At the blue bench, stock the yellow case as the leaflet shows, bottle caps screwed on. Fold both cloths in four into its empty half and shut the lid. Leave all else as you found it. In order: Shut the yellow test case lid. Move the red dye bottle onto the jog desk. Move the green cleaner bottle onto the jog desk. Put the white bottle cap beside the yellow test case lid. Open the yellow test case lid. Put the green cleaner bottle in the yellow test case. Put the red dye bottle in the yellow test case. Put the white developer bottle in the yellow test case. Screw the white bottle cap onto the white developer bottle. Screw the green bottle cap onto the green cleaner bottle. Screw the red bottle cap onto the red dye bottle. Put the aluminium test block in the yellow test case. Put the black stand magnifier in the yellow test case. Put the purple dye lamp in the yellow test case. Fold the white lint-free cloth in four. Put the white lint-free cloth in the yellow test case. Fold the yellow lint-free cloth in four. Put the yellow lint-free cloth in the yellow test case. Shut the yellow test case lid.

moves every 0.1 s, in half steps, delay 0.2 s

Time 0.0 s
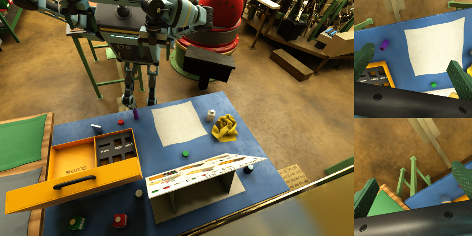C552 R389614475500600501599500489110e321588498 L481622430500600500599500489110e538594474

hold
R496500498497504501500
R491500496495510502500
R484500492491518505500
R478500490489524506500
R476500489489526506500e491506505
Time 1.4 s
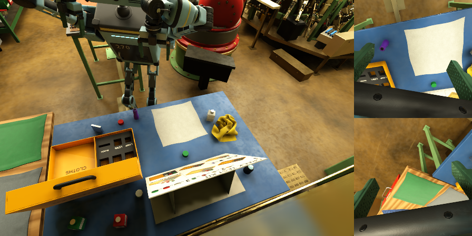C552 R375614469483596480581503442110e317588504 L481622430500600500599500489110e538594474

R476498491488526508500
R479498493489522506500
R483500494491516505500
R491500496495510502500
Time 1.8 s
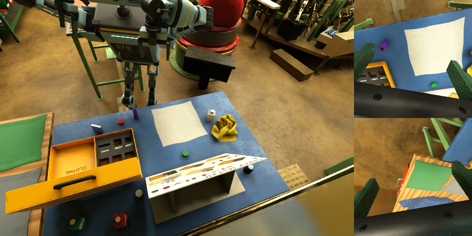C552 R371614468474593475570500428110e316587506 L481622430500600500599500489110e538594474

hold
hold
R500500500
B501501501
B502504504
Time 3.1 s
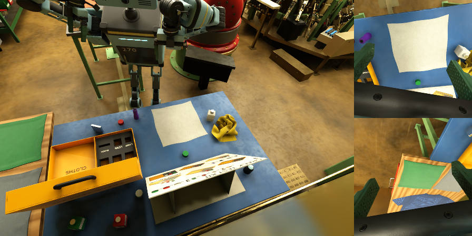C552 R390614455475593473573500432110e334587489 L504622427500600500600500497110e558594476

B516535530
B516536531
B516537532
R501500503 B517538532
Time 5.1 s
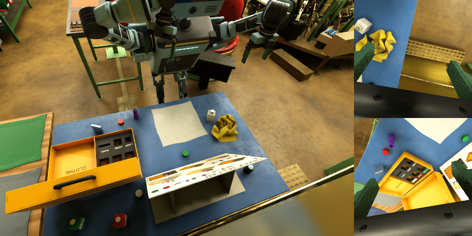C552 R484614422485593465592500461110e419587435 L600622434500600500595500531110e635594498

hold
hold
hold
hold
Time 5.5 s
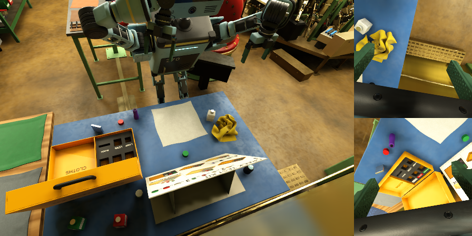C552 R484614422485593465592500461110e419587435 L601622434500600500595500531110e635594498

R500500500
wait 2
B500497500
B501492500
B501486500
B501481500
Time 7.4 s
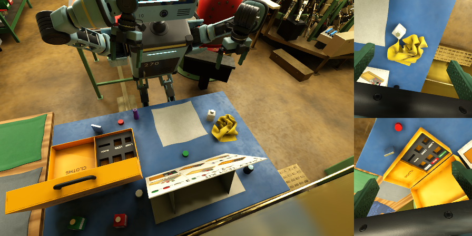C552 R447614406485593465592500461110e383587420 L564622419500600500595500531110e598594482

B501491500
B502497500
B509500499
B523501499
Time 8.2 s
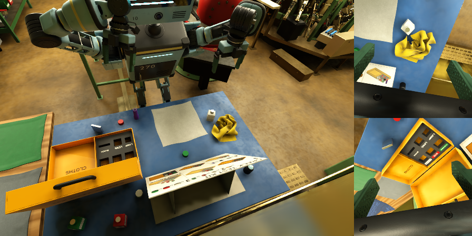C552 R447613395485592465592500460110e383587404 L563621406500600499595500531110e598594466

B551500499
B542500499
B529500499
B514500500
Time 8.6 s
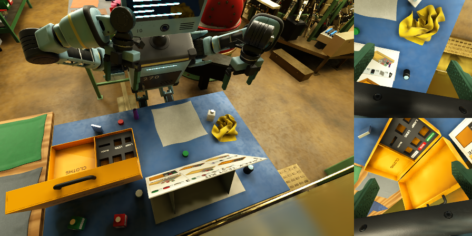C552 R455614369485593466592500460110e390587383 L571622380500600500595500530110e605594444

hold
hold
hold
hold
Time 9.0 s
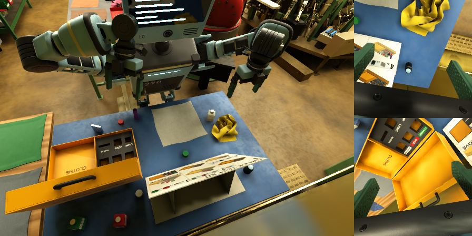C552 R455613366485593465592500460110e391587379 L572621378500600500595500530110e606594441

hold
hold
hold
hold
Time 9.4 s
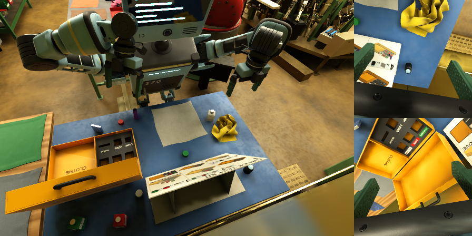C552 R455614366485593465592500460110e391587379 L572622377500600500595500530110e606594441

hold
R490504480503506495497
R479508460506510487491
R469512442508514482500
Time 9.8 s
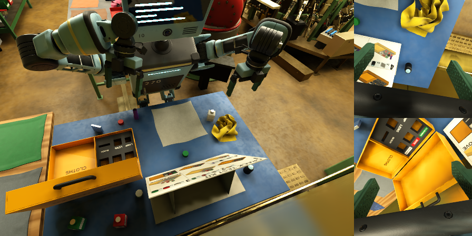C552 R455614365485593466592500460109e389588379 L572622377500600500595500530110e606594441

R464514430509518480495
R464514426510520478500
R464514424510520478494
R464514426510520478500e471532500
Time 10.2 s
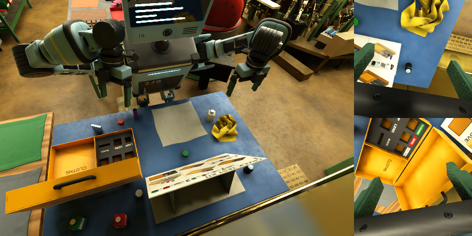C552 R448616352495596473585490448096e381597377 L572622377500600500595500530110e606594441

R462514425510520478495e475528502
R462512425510520478500e481528498
R464512424510520478494e486526496
R464512424510520478500
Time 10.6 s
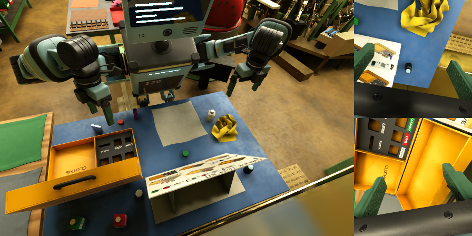C552 R439619333510598482572481433085e376604377 L572622377500600500595500530110e606594441

R464514426508520477495
R464514426508520477500
R463512423510520478494
R464510424510520478500
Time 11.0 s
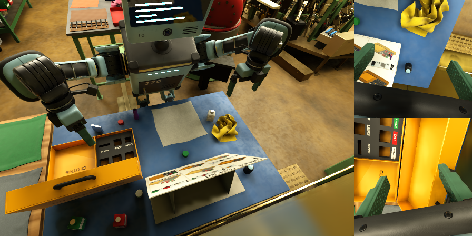C552 R432622319523596487559475423074e375609375 L572622377500600500595500530110e606594441

R464510424510520478495
R464512424509520480500
R465510427507518479497
R473508439506516483500
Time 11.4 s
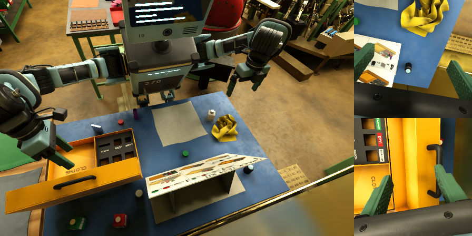C552 R423625300539592491540474412063e381611370 L572622377500600500595500530110e606593441

R481506456505512489500
R492502479503506495500
hold
hold
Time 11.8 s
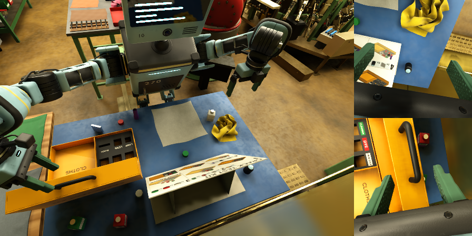C552 R418626290547588491529475408060e389611365 L572622377500600500595500530110e606593441

R500498500
hold
R503502499500500500494
R507512499
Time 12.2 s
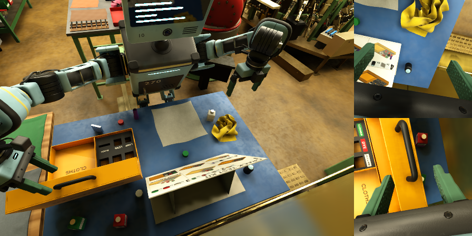C552 R419626290547588491529474408060e389611365 L572622377500600500595500530110e606593441

R514524498500500500491
R521536497
R524542496500500500495
R521536497
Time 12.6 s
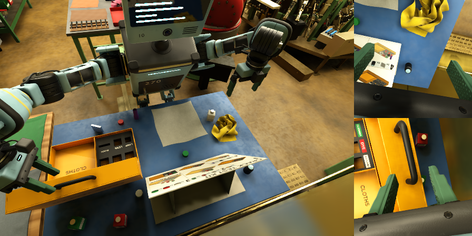C552 R422631290547588491529474408045e387614365 L572622377500600500595500530110e606593441

R516526499
R509512500
R503504499
hold
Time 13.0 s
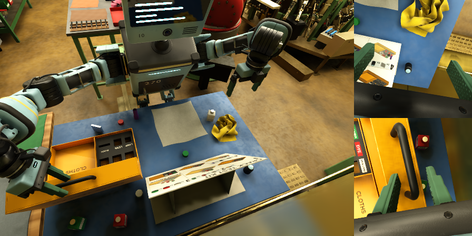C552 R425637289547588491529474408040e386617365 L572622377500600500595500530110e606594441

hold
R500500500500498500497
hold
R500500500500500500497
hold
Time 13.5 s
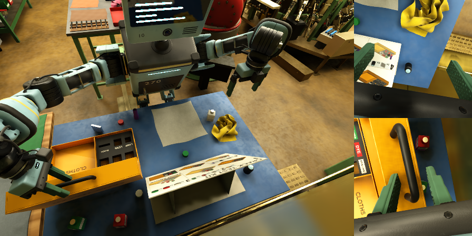C552 R425637289547588491530474408037e386617365 L572622377500600500595500530110e606593441

R498500499500500500497
hold
R500500500500500500497
hold
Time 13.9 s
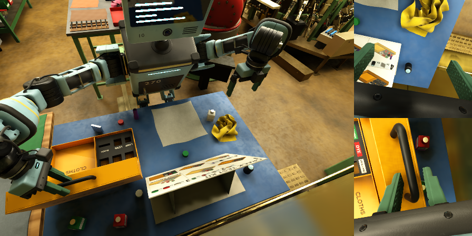C552 R425637289547588491530474408031e386617365 L572622377500600500595500530110e606593441

R500500500500500500497
hold
R500500500500500500497
hold
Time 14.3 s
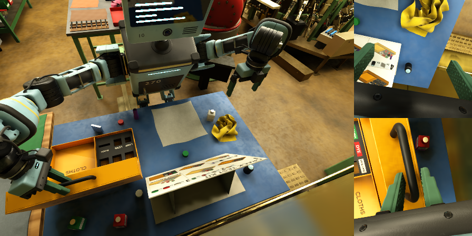C552 R425637289547588491530474408025e386617365 L572622377500600500595500530110e606593441

R500500500500500500497
hold
R500500500500500500497
hold
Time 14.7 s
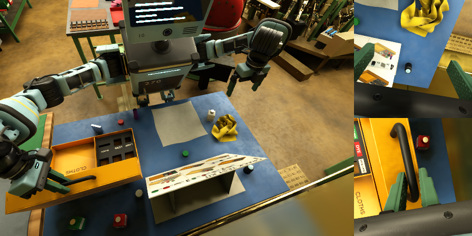C552 R425637289547588491530474408019e386617365 L572622377500600500595500530110e606593441

R500500500500500500497
hold
R500500500498500499497
hold
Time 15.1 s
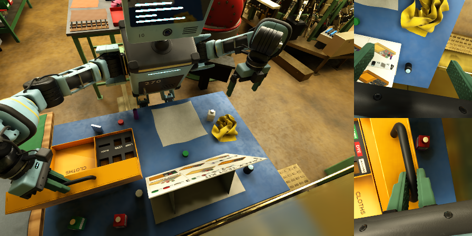C552 R425637289547588491530474408013e386617365 L572622377500600500595500530110e606593441

R501500498500500500500
hold
hold
hold
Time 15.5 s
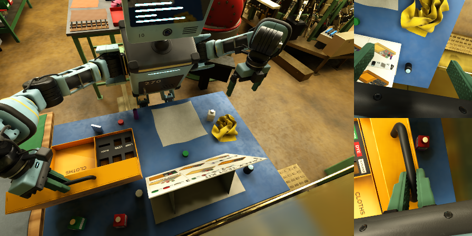C552 R425637289547588491529474408012e386617365 L572622377500600500595500530110e606593441

R497494512498500499500e481494513
R493490525
R488486541496500498500
R484484550494500499500
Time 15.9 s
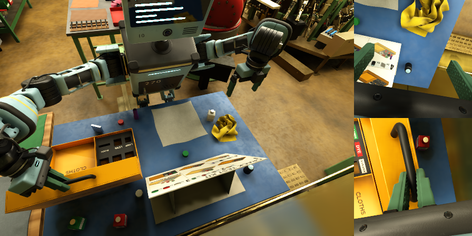C552 R424636292548587489529473408012e382616367 L572622377500600500595500530110e606594441

R484488554496500498500
R484490554496500498500
R485494552496500498500
R485498552496500498500
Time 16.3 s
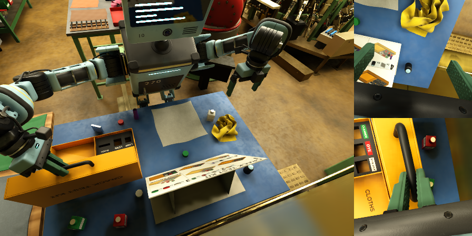C552 R420633304548586485529468410012e369619376 L572622377500600500595500530110e606594441

R485500552496498498500
R485502552496498498500
R485506552497500497497
R485508552497500497507
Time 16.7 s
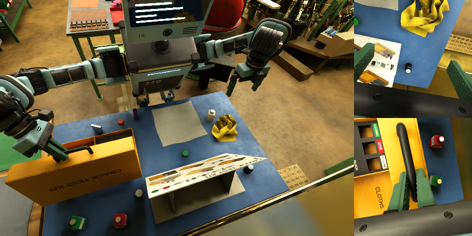C552 R417632314549585482529465411012e360623384 L572622377500600500595500530110e606594441

R485512552496500498500
R485514552496500498500
R486516551496500498500
R486518549496500498500
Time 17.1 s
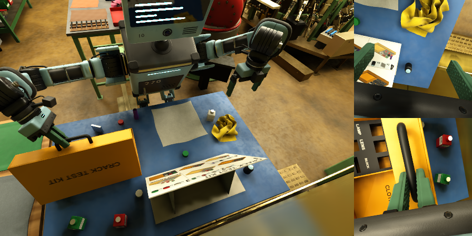C552 R413635326550584479528461412012e352629394 L572622377500600500595500530110e606594441

R486520549
R486524549497500497500
R487526547497500497500
R488528545496500498500
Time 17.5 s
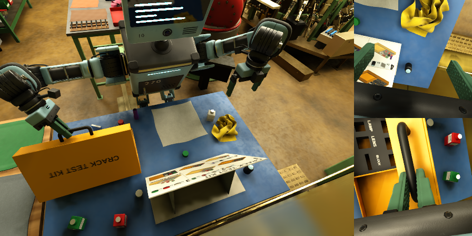C552 R410639337551582476528458414012e346635405 L572622377500600500595500530110e606594441

R487528542496500498500e484534550 Le500500500
R487530542497500497500
R488534541497500497500
R488536541496502498500
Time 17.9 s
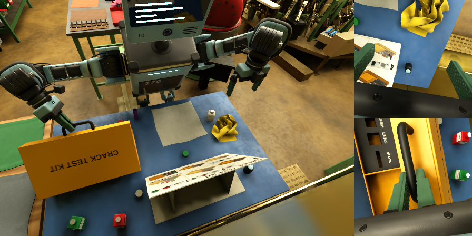C552 R407646346552581473528454415012e343642416 L572622377500600500595500530110e606594441

R489538539496502498500
R490538537497500497500
R489540534495500496500e502538554
R490542531
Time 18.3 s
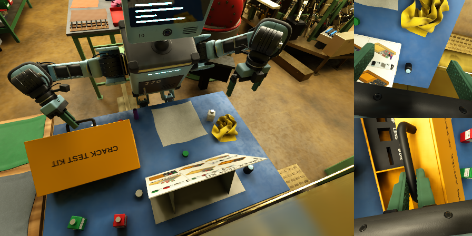C552 R404655356554579470527451417012e341649429 L572622377500600500595500530110e606594441

R491544529496500498500
R491548529497500497500
R493548525495502496500
R492548523496502498500e512530554
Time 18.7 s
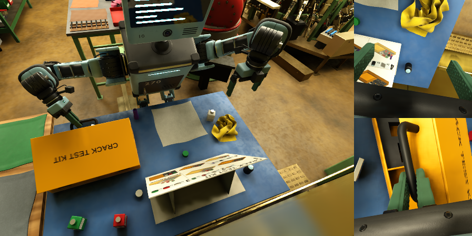C552 R402664361555577468526448419012e342656442 L572622377500600500595500530110e606594441

R493550521496500498500e515530549
R493550519497500497500e517524545
R495542515e513520539
R496528509498502499500
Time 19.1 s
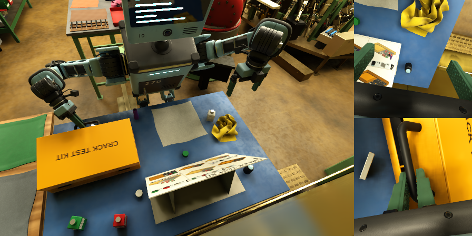C552 R400676366556575464525444421012e346662453 L572622377500600500595500530110e606594441

R497514505
hold
R499498502501500498500
hold
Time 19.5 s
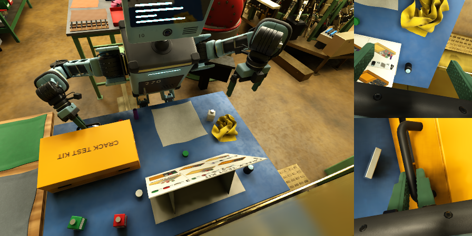C552 R400679367555575463525443422012e347664457 L572622377500600500595500530110e606594441

hold
hold
R499502502
R498504504
R498506504
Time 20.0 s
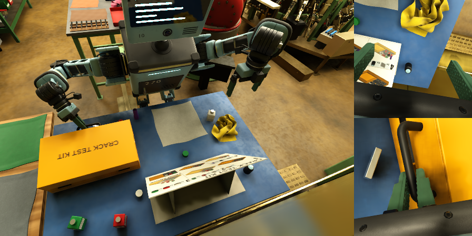C552 R400680367556575464525443422012e347664457 L572622377500600500595500530110e606594441

R497508505
R497510505
R497510505
R497508505499502497500
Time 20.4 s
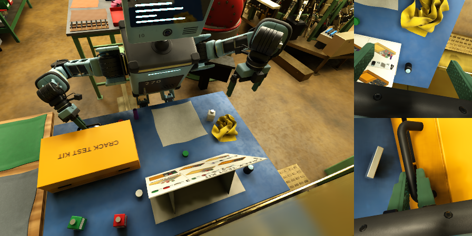C552 R400682368556575464525443422012e348664458 L572622377500600500595500530110e606594441

R497508505
R497508505
R497508505
R497508505501500498500e501498512
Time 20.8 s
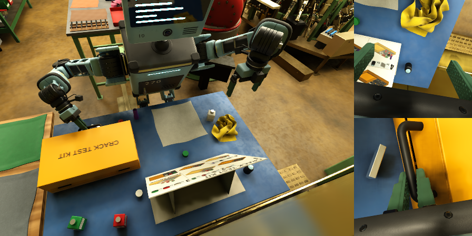C552 R400684368556574463524442422012e349665460 L572622377500600500595500530110e606594441

R497508505e499488513
R497508505e498488514
R499498502e500502500
hold
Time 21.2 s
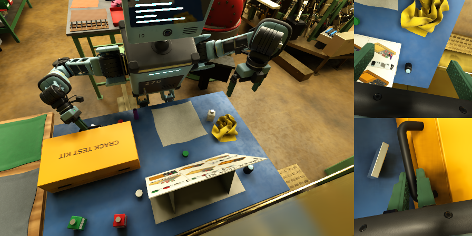C552 R400686368557573462524442423012e348663462 L572622377500600500595500530110e606594441

hold
hold
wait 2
R497498503498500499518
hold
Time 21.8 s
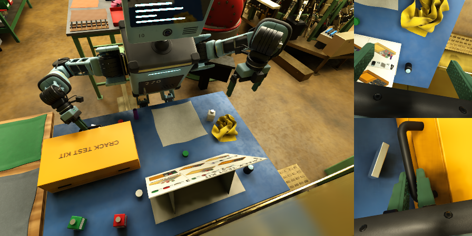C552 R400686368557574463525442422013e348664461 L572622377500600500595500530110e606594441

hold
hold
R500500500
hold
hold
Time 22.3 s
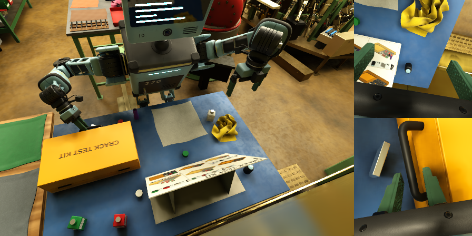C552 R399686369557573462524441423030e349664462 L572622377500600500595500530110e606594441

R487482509500500500505
R475464515501500503513
R477452507501496512500
R487448494501490518505
R504458478501486522500e473470435
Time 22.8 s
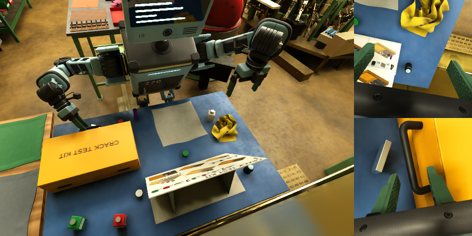C552 R396680371556574463526442423043e348662462 L572622377500600500595500530110e606594441

R515470467499484526504
R521474464498482528500
R521476464500482529504
R519476463501482527500
